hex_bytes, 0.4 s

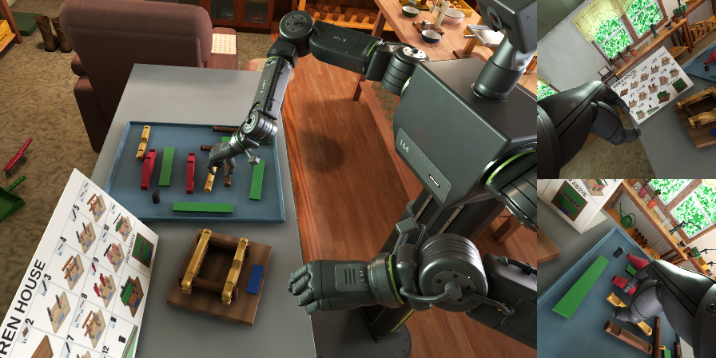R -58 750 724, -1 100 4, -100 -1 2, 17, tips 12 19 105, 13 60 106, 6 36 62, -8 34 55, -18 32 50. L 111 486 241, -25 96 14, 97 25 -1, 18, tips 13 -18 104, 13 -61 105, 5 -37 62, -8 -34 56, -18 -33 50. Base. Camera 861, 8 72 69, 99 -11 0

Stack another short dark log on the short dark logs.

4E47929C17E86CA754C968008008008008008008008008008008008008008008008018047FE800800800C77800800800800800800800800800800800800800800800800800800
